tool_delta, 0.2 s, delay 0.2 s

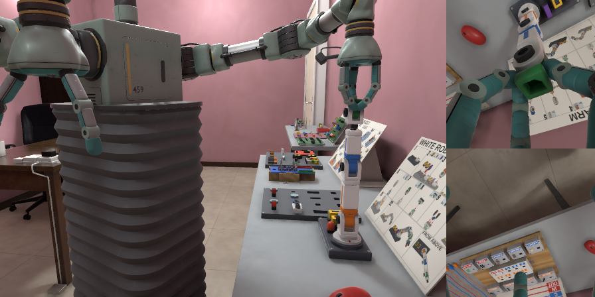R -233 64 427, 0 100 0, 90 0 44, 142, tips 0 -82 147, 71 41 147, -71 41 147. L 309 35 714, 1 100 -6, 18 5 98, 14, tips 0 33 146, 5 -4 146, -5 -3 146. Base. Camera 413, 0 18 98, 100 2 0

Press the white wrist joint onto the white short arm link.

R500500500 L500500506500500500501t500484494i482511487m518511486 B500500500
